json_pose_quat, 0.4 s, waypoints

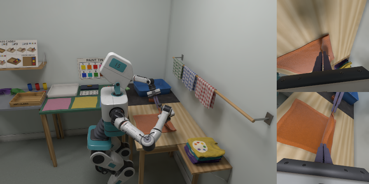R 461 -142 96, 21 56 -80, 93 14 34, 2. L 469 105 95, 21 -56 -80, 93 -14 34, 5. Base. Camera -34 -1416 1024, 18 88 -44, 98 -18 2
{"right": {"position": [0.461, -0.142, 0.096], "rotation": [0.096, -0.585, -0.748, -0.299], "gripper": 0.002}, "left": {"position": [0.469, 0.105, 0.095], "rotation": [0.303, 0.748, 0.582, -0.096], "gripper": 0.005}, "base": [0.000, 0.000, 0.000]}

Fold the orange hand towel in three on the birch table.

{"right": {"position": [0.427, -0.144, 0.068], "rotation": [0.090, -0.532, -0.790, -0.291], "gripper": 0.000}, "left": {"position": [0.438, 0.104, 0.067], "rotation": [0.290, 0.790, 0.533, -0.090], "gripper": 0.007}}
